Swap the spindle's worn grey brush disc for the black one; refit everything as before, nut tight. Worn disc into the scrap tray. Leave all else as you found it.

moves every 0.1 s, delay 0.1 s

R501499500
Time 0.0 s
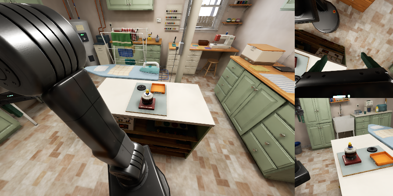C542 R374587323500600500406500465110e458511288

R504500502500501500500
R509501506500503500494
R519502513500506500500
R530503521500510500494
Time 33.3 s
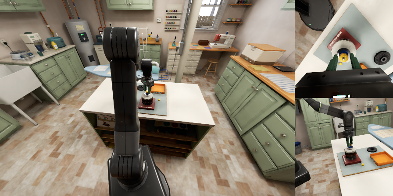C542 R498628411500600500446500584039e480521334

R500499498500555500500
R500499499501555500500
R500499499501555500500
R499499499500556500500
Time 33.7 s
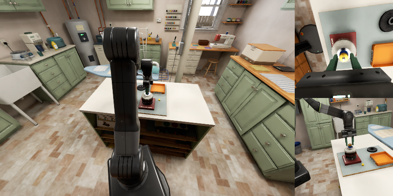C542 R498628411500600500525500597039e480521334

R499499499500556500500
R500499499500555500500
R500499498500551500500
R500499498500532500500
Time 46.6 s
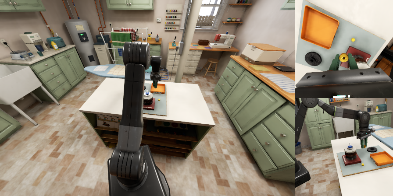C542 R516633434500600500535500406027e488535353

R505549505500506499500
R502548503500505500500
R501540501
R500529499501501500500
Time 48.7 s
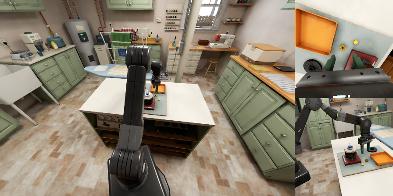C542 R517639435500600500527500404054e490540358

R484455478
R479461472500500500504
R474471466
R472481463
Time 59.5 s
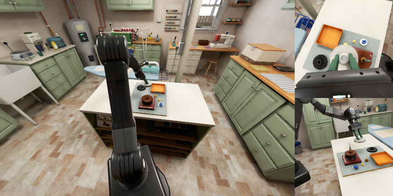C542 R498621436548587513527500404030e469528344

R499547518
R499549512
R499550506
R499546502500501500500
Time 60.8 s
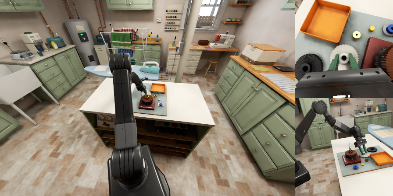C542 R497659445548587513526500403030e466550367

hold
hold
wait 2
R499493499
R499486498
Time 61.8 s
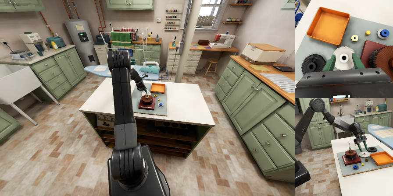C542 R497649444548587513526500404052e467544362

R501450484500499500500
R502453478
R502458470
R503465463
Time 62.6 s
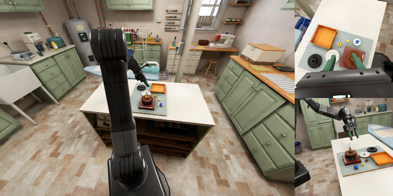C542 R499616421548587514527500404052e471521333

R501519481
R501531491500500500500
R501540496
R500542498
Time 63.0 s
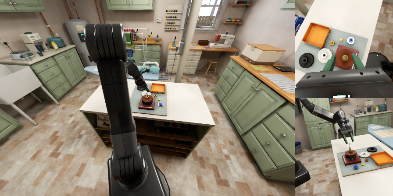C542 R500624412548587514527500404052e471519330

R500537499
R500529499
R500519499
R500510499
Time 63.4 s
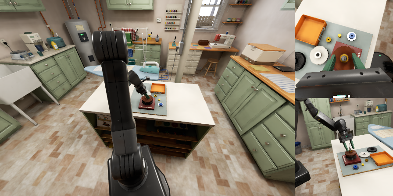C542 R500640411548587513527500404052e470525339

R500504499
R500502499
hold
hold
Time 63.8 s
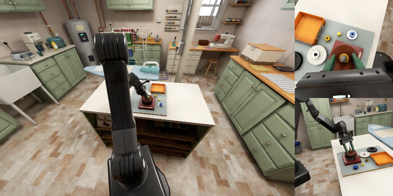C542 R500643411548587514527500404052e469526341

hold
R500499499500500500460
R500499499500500500460
R500499499500500500460
R500499498500500500460
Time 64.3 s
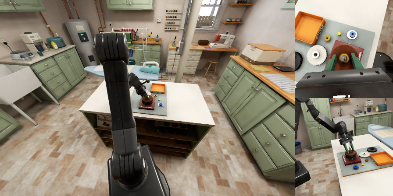C542 R500643411548587513527500404036e469526341

R500499498500500500469
hold
R500498499
R500493499
R500485499
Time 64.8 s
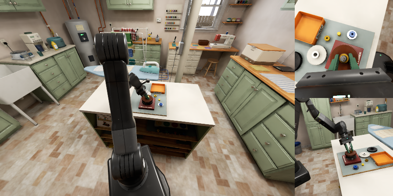C542 R500643411548587513527500404031e469526341

R499475499
R499467499
R500463499
R500462499
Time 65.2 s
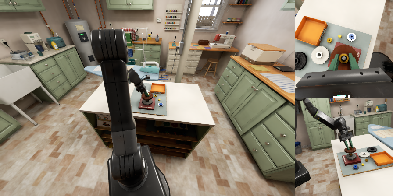C542 R500634411548587513527500404031e470522335

R500462499
R498463499
R493469499
R486477499
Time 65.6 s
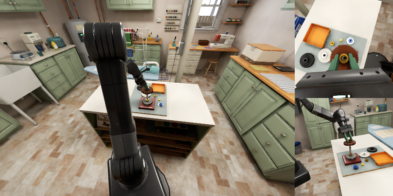C542 R500617411548587513527500404031e471518326

R473489501
R461501501
R455513502
R455523501
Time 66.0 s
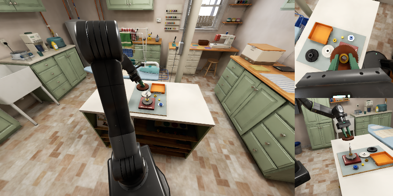C542 R488612412548587513527500404031e468517324

R461533501
R469540500
R478546500
R484549500501501500500
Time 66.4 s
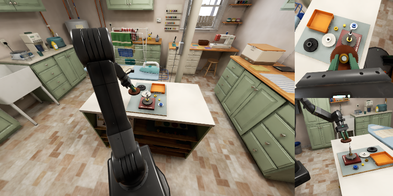C542 R471626413548587513527499404031e459522332

R491550499
R495549499
R498541499
R499532499
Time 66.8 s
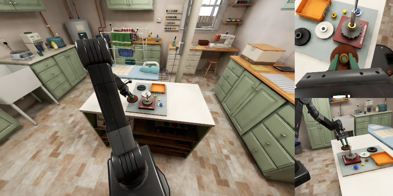C542 R467648413549586513526500403031e452531343

R500520499
R501511499
R501505499
R500502499500500500521
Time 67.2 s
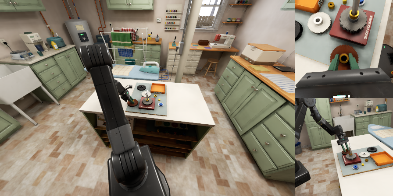C542 R466659413548587513526500404031e449536349

R500501499
hold
hold
hold
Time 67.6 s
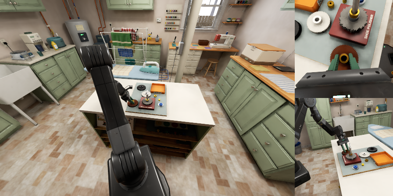C542 R466659413548587513526500404041e449537349

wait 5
R501500499
hold
hold
R501493499
R501485499
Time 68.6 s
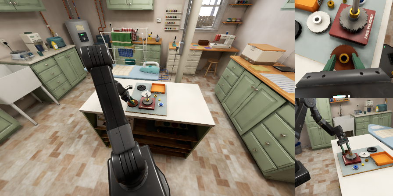C542 R466659413548587513526500404052e449537349

R501471499
R502460499
R506452499
R510448500500500500497
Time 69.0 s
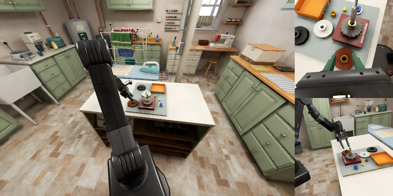C542 R467645413548587513526500404052e452531343

R517449499
R524452498
R533459498500499500500
R541467497
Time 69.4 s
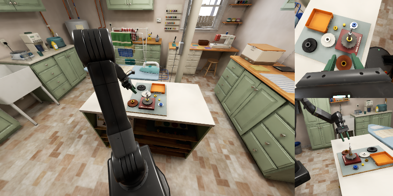C542 R475624412548587514527500404049e460522332

R546478497
R546489497
R538501497
R527511498500500499497
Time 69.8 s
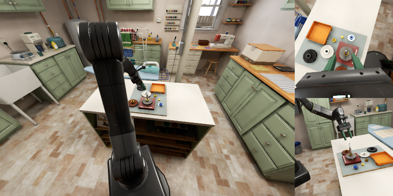C542 R495616412547587514527500404049e469518326

R514526499
R504540499
R500546499
R500546499
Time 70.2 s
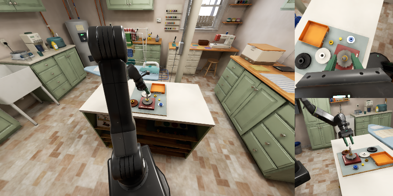C542 R500630411548587513527499404046e471520331

R500541498
R499533498
R499521499
R500512499
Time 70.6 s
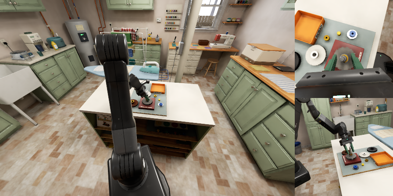C542 R500647411548586513528499404046e469527342

R500506499
R500502499
hold
hold
R500499499500500500460
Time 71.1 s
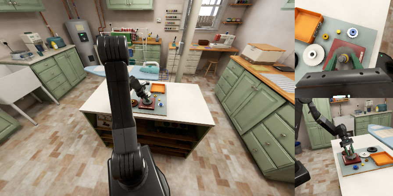C542 R500649411548587514528500404046e469528345

R500499499500500500460
R500499499500500500460
R500499499500500500469
hold
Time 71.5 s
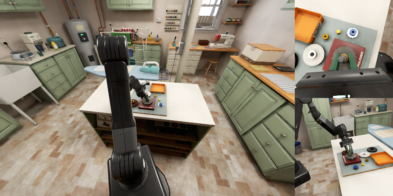C542 R500649411548587513528499404027e469528345

hold
R500496499
R500491499
R500481499
R500471499
R499465499
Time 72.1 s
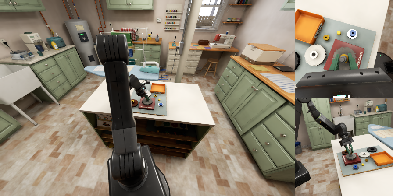C542 R500645411548587513528500404027e469527342

R499463499
R500463499
R500463499
R500465500
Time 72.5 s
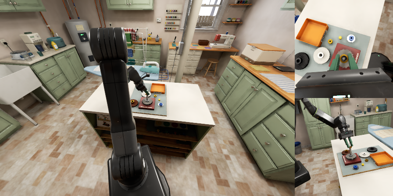C542 R500629411548587514528500404027e470521333

R499466504
R496474513
R493486526
R490495538
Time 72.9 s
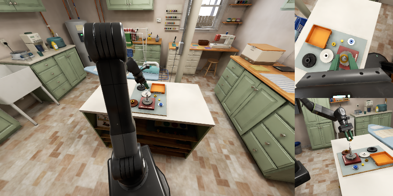C542 R499616414548587514528500404027e471518328

R488498546
R487499549501500500500
R487500549
R487502549
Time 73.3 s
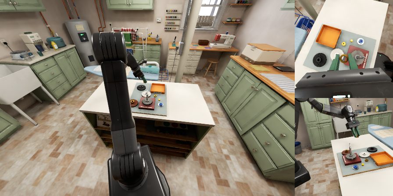C542 R494614433548587513527499404027e468527342

R486506549
R487512548
R488519545
R489527540
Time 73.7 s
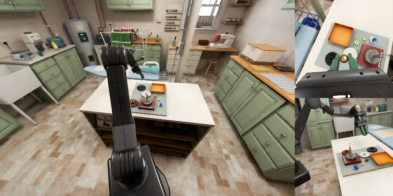C542 R489617455548587513527499404027e464542359

R490535534
R493541526
R495545519
R497543512
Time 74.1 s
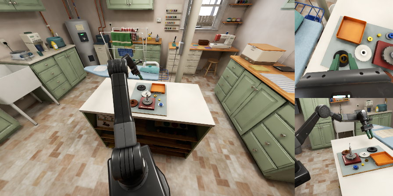C542 R484633470548587513527499404027e460561373

R498538506
R499528501
R500518499
R500509499
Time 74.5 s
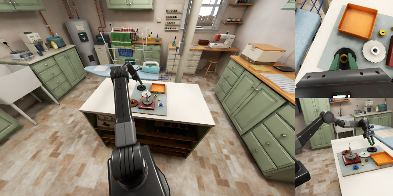C542 R483649474548587514527500404027e459571378

R500504499
hold
hold
R500499499
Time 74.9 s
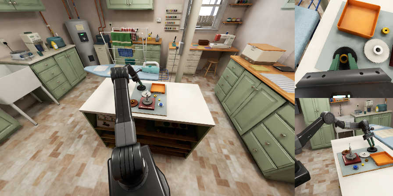C542 R483653474548587514527500404027e459572379

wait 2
R500503498
R500507497
R501508497
R501506498
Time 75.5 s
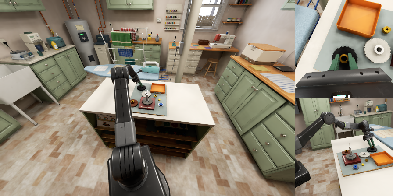C542 R484655474548587514527500404027e459573379

R500504499
R499502499500500501519
hold
R500500499500500500500
